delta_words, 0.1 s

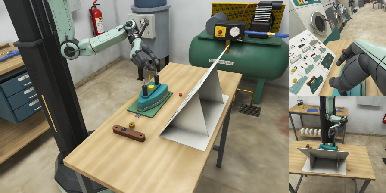R 13 424 951, 68 62 -40, -50 -1 -87, 25, tips 19 25 149, 20 86 150, 8 52 90, -14 49 79. Base. Camera 1433, -4 54 84, 100 7 0

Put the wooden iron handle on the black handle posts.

R left 9 near 48 tipaway 3 tipleft 5t500500500i500500500m500500500r500500500 B500500500
